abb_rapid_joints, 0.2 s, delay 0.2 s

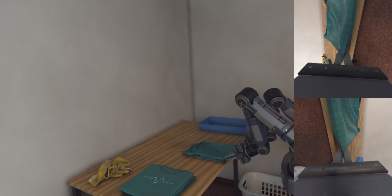R joints -61 72 -51 140 10 -59 -53, 463 -131 794, 89 0 -45, 45 0 89, 7. L joints -17 53 3 138 -152 75 71, 461 98 792, 89 0 -46, -46 0 -89, 8. Torso joints 415. Base. Camera 17 1445 1404, 60 -79 -15, -80 -60 -8
T_ROB_R: MoveAbsJ [-61.3,72.4,-51.4,139.7,9.9,-58.9,-52.6], vmax, fine, tool0;
T_ROB_R: g_MoveTo 7.5;
T_ROB_L: MoveAbsJ [-17.1,52.8,2.7,137.5,-152.3,74.7,70.7], vmax, fine, tool0;
T_ROB_L: g_MoveTo 7.6;
Set_torso [415.4];
Set_base [0.0,0.0,0.0];

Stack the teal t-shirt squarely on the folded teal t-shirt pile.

T_ROB_R: MoveAbsJ [-67.6,54.4,-60.8,137.1,-2.4,-36.2,-57.1], vmax, fine, tool0;
T_ROB_R: g_MoveTo 4.4;
T_ROB_L: MoveAbsJ [-19.4,35.7,4.4,135.0,-139.0,52.8,56.6], vmax, fine, tool0;
T_ROB_L: g_MoveTo 6.1;
Set_base [0.1,0.0,0.0];
